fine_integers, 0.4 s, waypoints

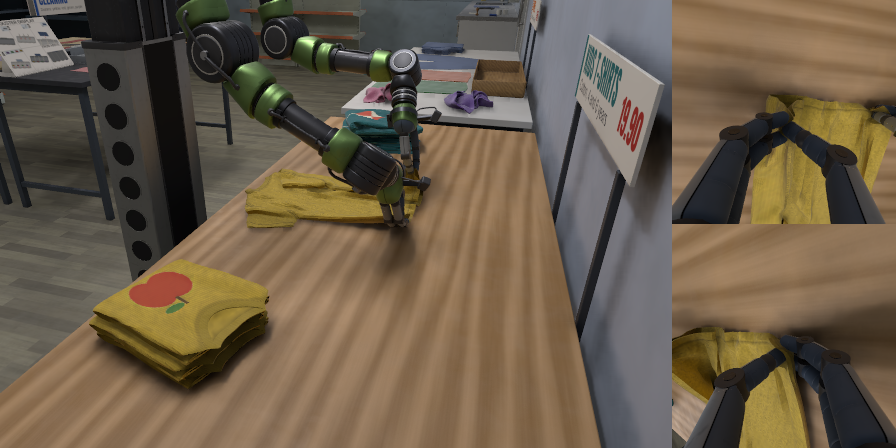R 580 -119 26, 17 43 -89, 4 -90 -43, 0, tips 0 -3 144, 12 4 147, -12 5 148. L 569 55 82, 20 -8 -98, -2 -100 8, 0, tips 0 7 145, 12 -3 147, -12 -2 147. Base. Camera 735 -1096 504, -26 85 -45, 95 30 0
58038,-11870,2584,-26813,0,-2460,0,0,-307,14419,1152,439,14675,-1151,543,14834,56934,5494,8241,30443,-110,3060,0,0,701,14493,1151,-306,14667,-1152,-184,14662,0,0,0

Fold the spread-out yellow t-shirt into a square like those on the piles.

58042,-11850,2581,-26824,2,-2447,0,0,2738,12222,1151,-2263,13012,-1151,-2578,12969,56370,9639,10314,29521,-127,3311,31,0,-2517,12257,1152,2342,13017,-1152,2466,13001,-17,-3,0
